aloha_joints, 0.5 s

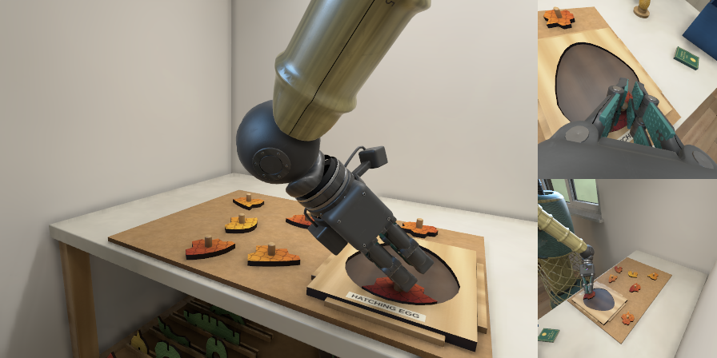R joints 130 21 28 122 66 72 146, 714 -254 58, 49 -56 -67, -75 -66 0, 11. Torso joints 574. Camera 287 -280 256, 86 45 -23, 47 -88 3
[2.262, 0.374, 0.494, 2.137, 1.148, 1.249, 2.549, 0.09, 0.574]

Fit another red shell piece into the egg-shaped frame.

[2.262, 0.374, 0.495, 2.136, 1.150, 1.249, 2.548, 0.28, 0.574]
